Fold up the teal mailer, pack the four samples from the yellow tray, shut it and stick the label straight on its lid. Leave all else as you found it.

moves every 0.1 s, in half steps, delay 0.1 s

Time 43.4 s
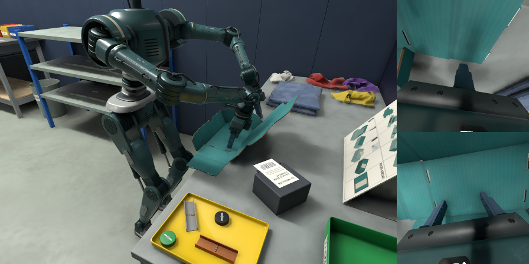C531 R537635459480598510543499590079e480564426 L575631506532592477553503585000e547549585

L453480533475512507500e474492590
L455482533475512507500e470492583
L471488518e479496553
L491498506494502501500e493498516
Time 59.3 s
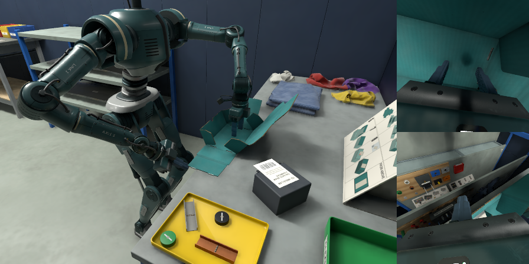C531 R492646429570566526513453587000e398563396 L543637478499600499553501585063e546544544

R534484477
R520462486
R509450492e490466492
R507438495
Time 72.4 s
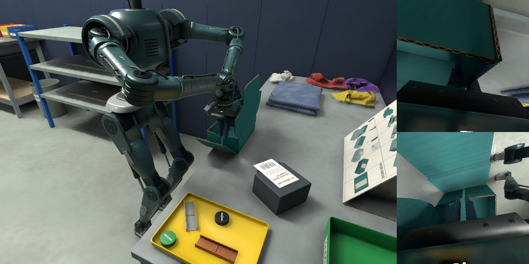C531 R525621446504600498414505550012e462556404 L556631485546584471550502586014e549548564

hold
R498518498500500502500
hold
hold
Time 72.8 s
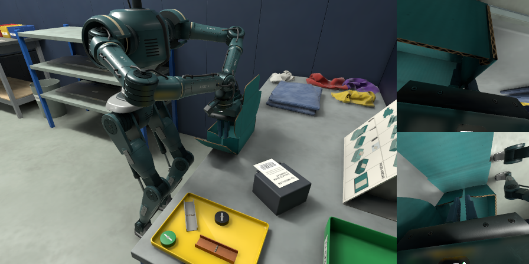C531 R525621446504600498414505550013e462556404 L557631485546584472550501586009e549547563

L502500498
L504496499
L504494499
L504494501502500500500
hold
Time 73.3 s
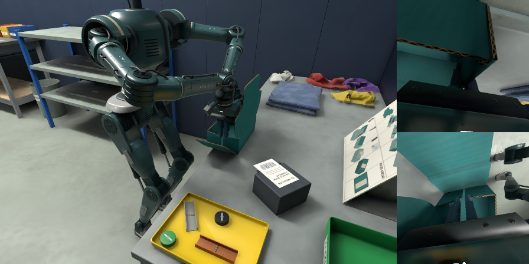C531 R525621446504600498414505550012e462556404 L557630485547584472551500586009e549547563

hold
hold
L504518499
L502532498e497512486
L500530498e497512486
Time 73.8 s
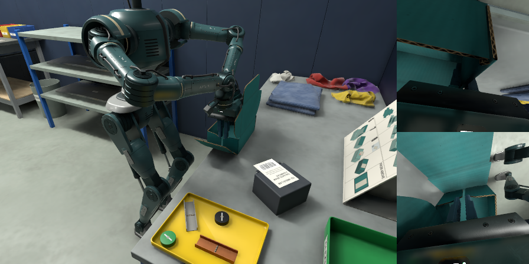C531 R525621446504600498414505550012e462556404 L557631485547584471551501586009e549547563

L500532498
L500534500
L500534500504498499516
hold
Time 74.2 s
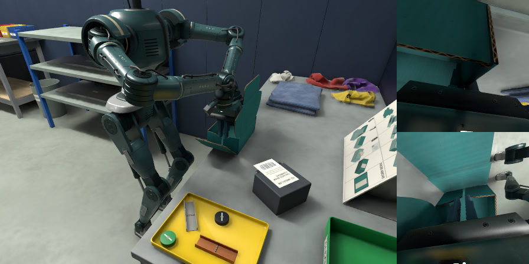C531 R525621446505600497414506550012e462556404 L557631485547583471551501586010e549548563

L504526497
L503518495
L505516495
L503502495500498498500
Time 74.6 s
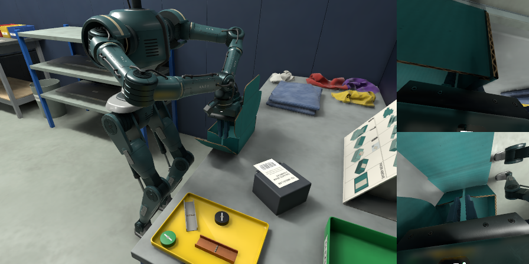C531 R525621446505600497414505550012e462556404 L556633485546584473551500586025e549548562

L505486495
L505486495
L502492498
hold
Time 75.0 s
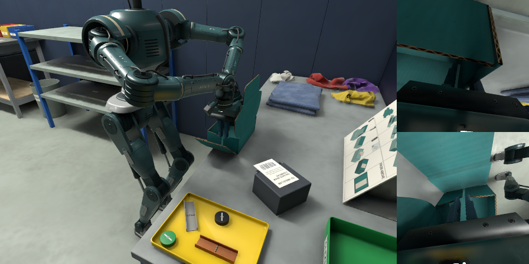C531 R525621446504600498414505550012e462556404 L557631485547584473550500586025e549547562

hold
hold
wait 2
L500500500
hold
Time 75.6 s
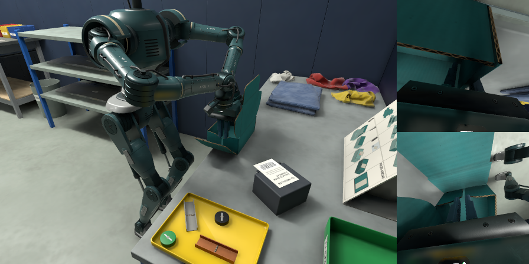C531 R525621446504600498414505550012e462556404 L556631485547584473550500587025e549547562

hold
hold
R495472495503502504500 L502502500500500500474
R490432490503508506500
R489414482502524500500
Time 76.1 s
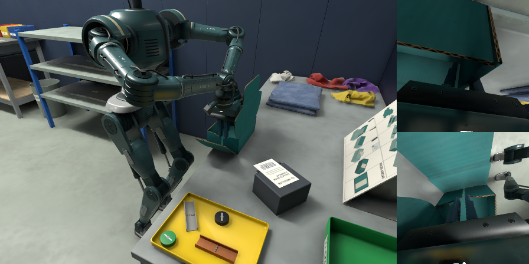C531 R525617445503600499414503551014e461554403 L557631485547584473550500587019e549547563

R479428475499540496500e473462476
R476452470499550492500
R476470468498554488506
R475482462499556484500
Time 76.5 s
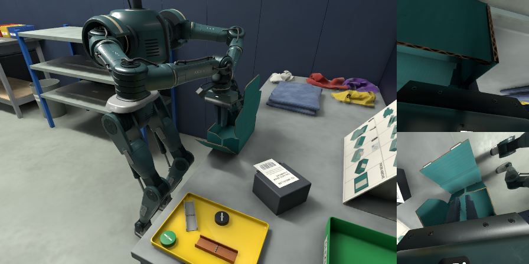C531 R520603440506600497433506574014e454548398 L557631485547584472550500586009e549547563

R477490453499556482500
R480498447500554480500
R484502444502552477500
R483504442502552475500
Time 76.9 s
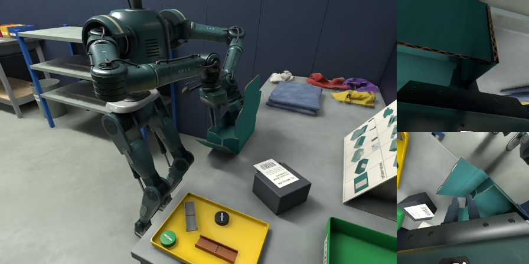C531 R516601430518598492470513594020e441549392 L557631485547584472550500586009e549547563

R483506442502552475500
R483506442502552475500
R483508442501552473500
R488532445503550471500
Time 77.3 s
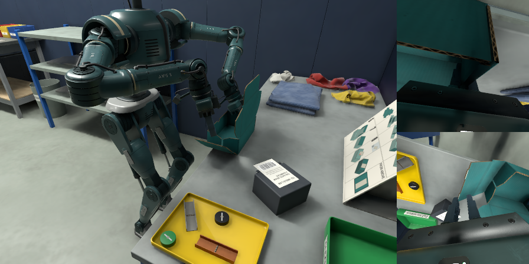C531 R513602417532594484510513599020e427550390 L557631485547584472550500587009e549547563

R493560450505546471500e453518500
R500582457505542471500e466528504
R503586463505538471500e479534508
R502558479503522481500
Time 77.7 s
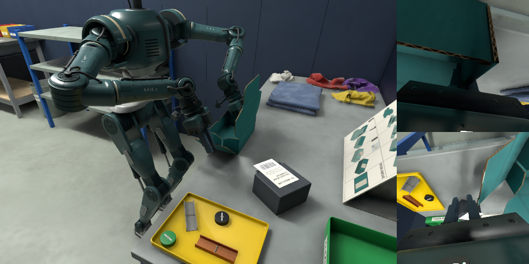C531 R512616407544586475544504590020e420556391 L557631485547584472550500587009e549547563

R501522494501508492500
hold
hold
R500500500
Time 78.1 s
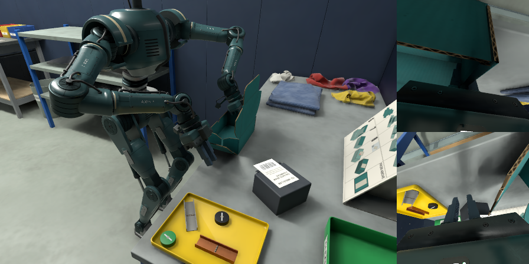C531 R512621406547584472550500586020e419557391 L557631485547584472550501587009e549547563

hold
R500498500 L500500500
R498498500
R498498500
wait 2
R515496516
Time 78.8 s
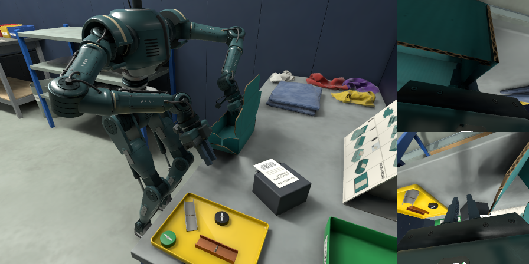C531 R512620406547584472550500587020e419557391 L556631485547584472550500587009e549547563

R528490531500498500500
R532474543 L500500500
R528458544500500500504
R527454546
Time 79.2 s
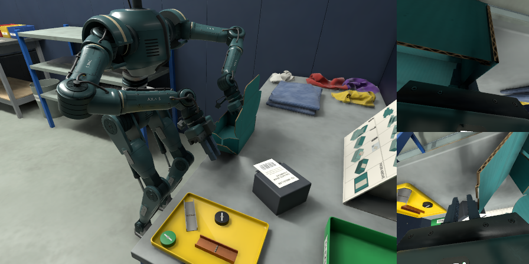C531 R517616412548584473549500587020e426558392 L556631485547584472550500587009e549547563

R527458546500500500515
R526468544 L500500500
R526478544500500500518e548498509
R527490546
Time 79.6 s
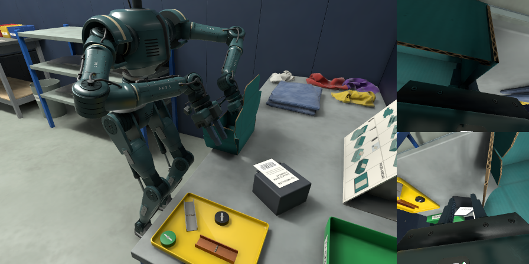C531 R522608422548584473550500587041e436558393 L556631485547584472550500587009e549547563

R529498546500500500510
R527504546
R527506546
R527510546
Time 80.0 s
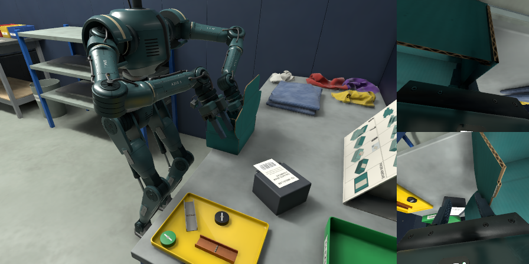C531 R528608432548584473550500587055e446561397 L556631485547584472550500587009e549547563

R526516544500500500505
R524522542
R522528541e535514522
R516538530
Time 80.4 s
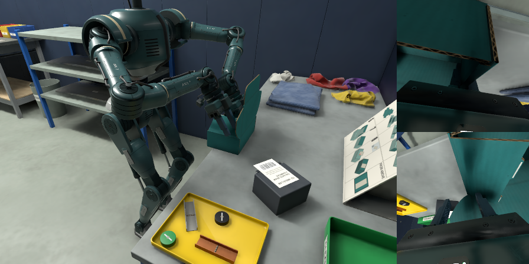C531 R533611440547584472550501587059e455565403 L557631485547584473550500587009e549547563

R512546520
R506552509
R501554504500498500503
R500548500500500500503
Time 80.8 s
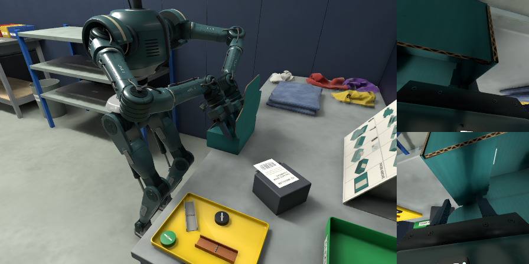C531 R535621444548584473550500587060e456569406 L557631485547584473550500587009e549547563

R500542500500500500487
R499536494
R497530494500500500474
R495520493
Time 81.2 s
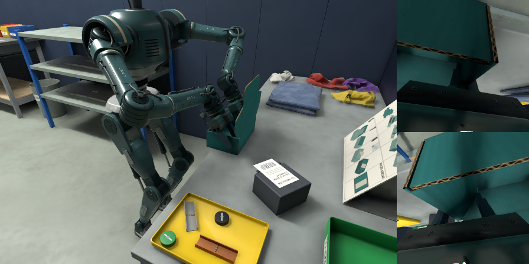C531 R535629444548583473549500587048e455573407 L556631485547584472550500587009e549547563

R495512493500500502482
R494504489e495492493
R491500485e492488489
L500498500502500500500
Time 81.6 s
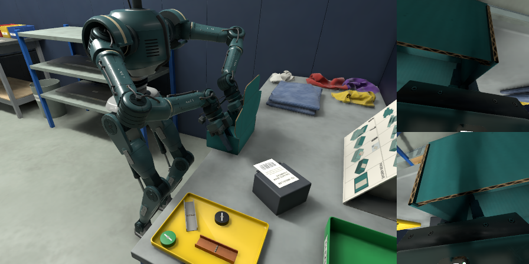C531 R534631442548584474549499587029e453572405 L556631484547584472550501586009e549547563

R496498491
L503500506
R499500492496502501490
R499500492496502501490
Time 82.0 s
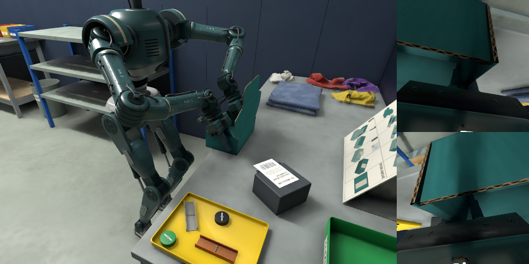C531 R533631442548584474549498587028e453572405 L556631484546584472550501586009e549547563

R499500492496502503490
R499500492496502503490
R499500492496502503490
R499498492496502503490
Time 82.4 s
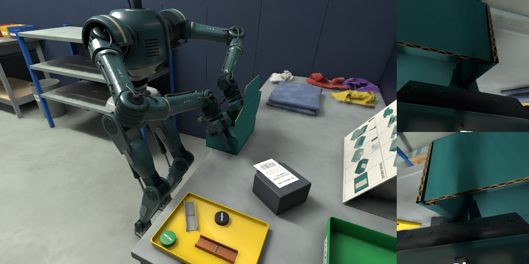C531 R533630442549584475549498587020e452572405 L556631484546584472550501586009e549547563

R497496492496502503490
R497494492496502503491
R499494494496502503493
R499496496498502500495
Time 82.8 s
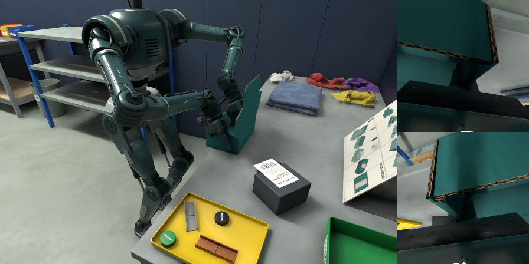C531 R533630441548584474549499587009e452571404 L556631485546584472550501586009e549547563

R502498498498502500495
R500498498498502500495
hold
R500508500
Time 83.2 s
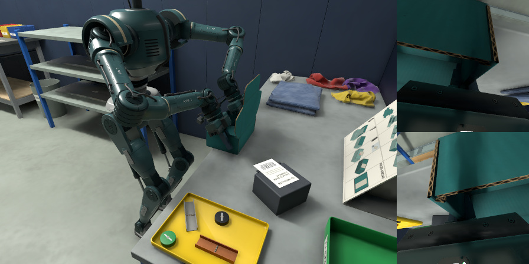C531 R533630440548584473549500587009e452571404 L556631485546584472550501586009e549547563

R502524500
R502530500
R500530498
R500532498
